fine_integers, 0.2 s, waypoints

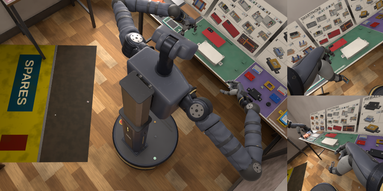R 371 -209 943, -19 76 -62, 97 25 0, 32, tips 15 15 124, 15 79 126, 6 43 75, -10 40 66, -21 39 59. L 484 179 943, -5 -25 -97, -98 19 0, 53, tips 15 -1 124, 15 -93 126, 6 -44 74, -10 -40 66, -21 -39 59. Base. Camera -400 -314 2164, 29 27 -92, 74 -67 4
37051,-20918,94315,-14316,-18443,-7015,3193,1481,1455,12435,1519,7949,12553,619,4348,7463,-993,4010,6645,-2101,3901,5934,48400,17948,94337,18680,-22638,2431,5282,1528,-55,12441,1505,-9319,12558,629,-4356,7396,-954,-4034,6567,-2129,-3929,5926,0,0,0

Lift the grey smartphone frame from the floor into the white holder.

37046,-20916,94313,-14314,-18441,-7015,3231,1425,1408,12431,1445,7933,12552,545,4347,7419,-1004,4088,6601,-2156,3894,5895,48374,17950,94332,18680,-22638,2430,5274,1535,-73,12445,1518,-9228,12494,631,-4357,7406,-957,-3969,6485,-2112,-3939,5926,1,0,1
